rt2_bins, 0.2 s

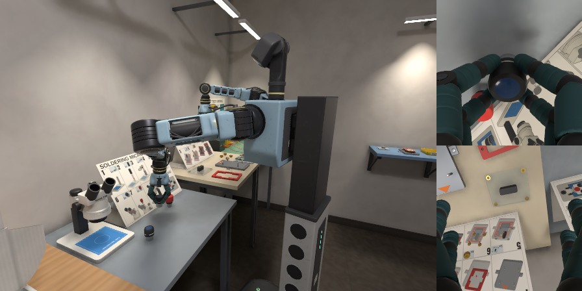R 564 -160 376, 0 0 -100, 0 100 0, 112, tips 19 -66 131, 19 66 131, -19 66 131, -19 -66 131. L 478 256 92, 9 2 -100, 62 78 7, 11, tips 19 12 130, 19 -16 130, -19 -15 131, -19 12 130. Base. Camera -309 814 559, 61 -76 -22, -78 -62 1

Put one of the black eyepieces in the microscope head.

0 128 128 128 128 128 128 0 128 128 128 128 128 128 128 128 128 128 128 128 124 151 160 133 113 124 255 128 128 128 128 128 128 128 128 128 128 128 128 128 128 128
